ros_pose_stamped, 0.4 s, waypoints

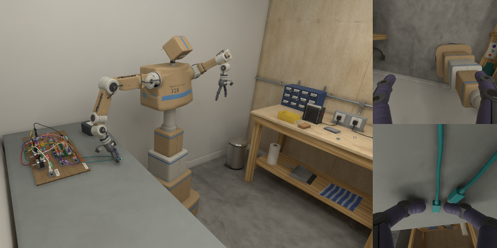R 92 -590 1, 26 35 -90, -80 60 1, 25, tips 0 -21 130, 0 20 131. L 313 262 295, 0 0 -100, 0 -100 0, 126, tips 0 75 146, 0 -74 147. Base. Camera 1184 -1415 814, -54 75 -38, 80 60 6
right_pose: {position: {x: 0.0921, y: -0.5899, z: 0.0010}, orientation: {x: -0.435, y: 0.872, z: 0.103, w: 0.201}}
right_gripper: {position: 0.0251}
right_thumb: {thumb_x: 0.0000, thumb_y: -0.0214, thumb_z: 0.1298}
right_index: {index_x: 0.0000, index_y: 0.0204, index_z: 0.1305}
left_pose: {position: {x: 0.3128, y: 0.2619, z: 0.2946}, orientation: {x: 1.000, y: 0.001, z: -0.001, w: 0.000}}
left_gripper: {position: 0.1261}
left_thumb: {thumb_x: 0.0000, thumb_y: 0.0746, thumb_z: 0.1460}
left_index: {index_x: 0.0000, index_y: -0.0740, index_z: 0.1466}
base: {forward: 0.0000, left: 0.0000, turn_left: 0.000}

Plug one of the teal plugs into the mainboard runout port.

right_pose: {position: {x: 0.0922, y: -0.5895, z: 0.0009}, orientation: {x: -0.435, y: 0.872, z: 0.103, w: 0.201}}
right_gripper: {position: 0.0150}
right_thumb: {thumb_x: 0.0000, thumb_y: -0.0163, thumb_z: 0.1298}
right_index: {index_x: 0.0000, index_y: 0.0154, index_z: 0.1305}
left_pose: {position: {x: 0.3130, y: 0.2622, z: 0.2945}, orientation: {x: 1.000, y: 0.001, z: -0.001, w: 0.000}}
